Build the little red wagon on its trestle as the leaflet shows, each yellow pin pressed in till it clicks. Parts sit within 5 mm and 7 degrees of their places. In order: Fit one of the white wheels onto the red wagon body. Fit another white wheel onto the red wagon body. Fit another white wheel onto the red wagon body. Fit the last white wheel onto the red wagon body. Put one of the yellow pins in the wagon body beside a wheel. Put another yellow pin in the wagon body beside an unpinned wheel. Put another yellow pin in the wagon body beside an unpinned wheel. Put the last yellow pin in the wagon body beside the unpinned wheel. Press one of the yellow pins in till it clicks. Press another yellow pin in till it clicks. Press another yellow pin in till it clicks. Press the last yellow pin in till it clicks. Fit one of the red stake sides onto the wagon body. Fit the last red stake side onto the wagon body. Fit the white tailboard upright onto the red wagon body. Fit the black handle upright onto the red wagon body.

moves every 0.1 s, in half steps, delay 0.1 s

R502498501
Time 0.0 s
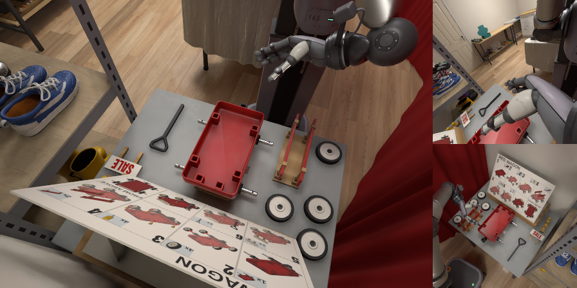C559 R523589341413545478489526596081t513490603i518589604m503590605r489590602e547533390

R504502501501500498500
R511506499502498492500
R521516498506496485500
R535526495511492476500
R545536494514490466500
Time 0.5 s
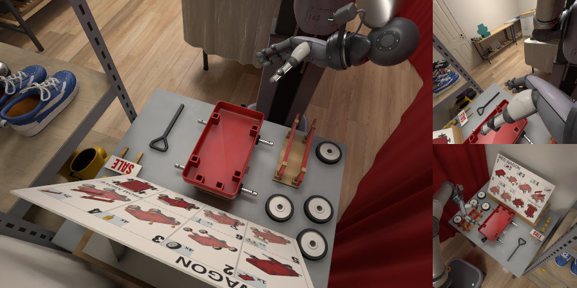C559 R525591341415548477489525596081t513490603i518589604m503590605r489590602e546533390

R552542494515488461500
R554546492518488459500
R554548492518486459500
R554546492518488459500
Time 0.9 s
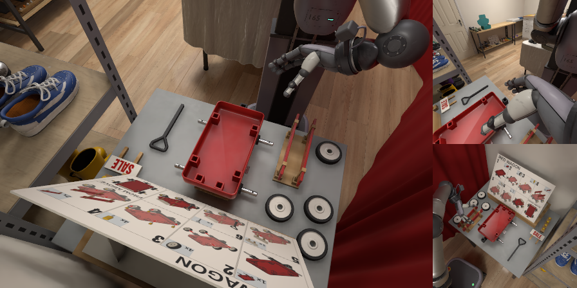C559 R533598340429566478487519597081t513490603i518589604m503590605r489590602e544535387

R554546492518488459500
R556548493518488457500
R555548490516486457500
R555548490516486457500
